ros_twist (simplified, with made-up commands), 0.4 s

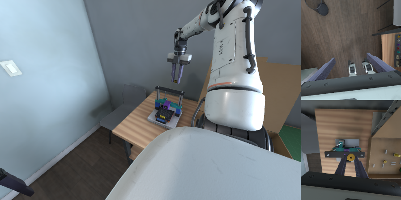R 277 -704 318, -1 0 -100, -99 11 1, 29. L 479 95 192, 0 0 -100, 0 -100 0, 128. Base. Head -60 34. Camera 114 -76 591, 41 -72 -57, -87 -50 0

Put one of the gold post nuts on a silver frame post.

right_twist: {linear: {x: 0.219, y: 0.030, z: -0.037}, angular: {x: -0.01, y: 0.00, z: 0.24}}
right_gripper: {position: 0.018}
left_twist: {linear: {x: 0.000, y: 0.000, z: 0.000}, angular: {x: 0.00, y: 0.00, z: 0.00}}
left_gripper: {position: 0.128}
cmd_vel: {linear: {x: 0.000, y: 0.000}, angular: {z: 0.000}}
head: {pan: 0.00, tilt: 0.00}
